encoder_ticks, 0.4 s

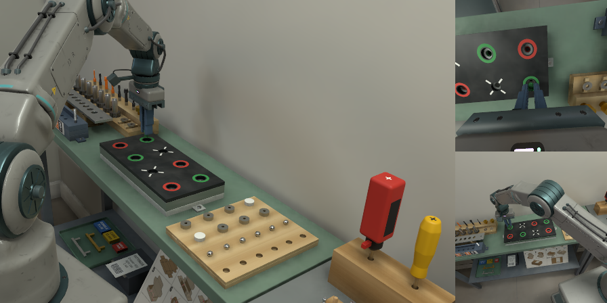R joints -35 58 -7 60 6 62 42, 627 353 76, 0 0 -100, 23 97 0, 11. Torso joints 530. Base. Camera -146 -526 552, 72 56 -42, 64 -77 6
1648,2706,1972,2736,2121,2754,2527,11,530,0,0,2048

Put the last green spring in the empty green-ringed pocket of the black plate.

1649,2718,1973,2738,2122,2740,2527,7,530,0,0,2048
